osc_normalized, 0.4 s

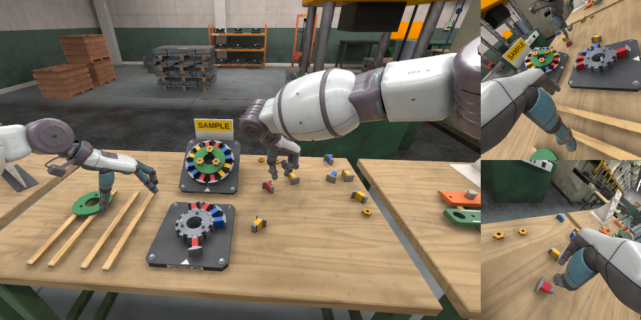R 879 -93 71, -1 2 -100, 46 -89 -2, 13, tips 22 34 154, 23 82 155, 8 54 93. L 721 370 77, 1 -1 -100, -65 76 -1, 119, tips 21 14 152, 30 -128 154, 5 -130 154. Base. Head 4 32. Camera 238 6 520, 85 6 -53, 7 -100 0

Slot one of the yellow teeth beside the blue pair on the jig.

[0.270, -0.245, -0.059, -0.008, -0.003, -0.337, 0.78, 0.000, 0.000, 0.000, 0.000, 0.000, 0.000, 0.000, 0.000, 0.000, 0.000, 0.000, 0.000, 0.000, 0.000, 0.000, -1.00, 0.000, 0.000, 0.000, 0.000, 0.000, 0.000, 0.000, 0.000, 0.000, 0.000, 0.000, 0.000, 0.000, 0.000]
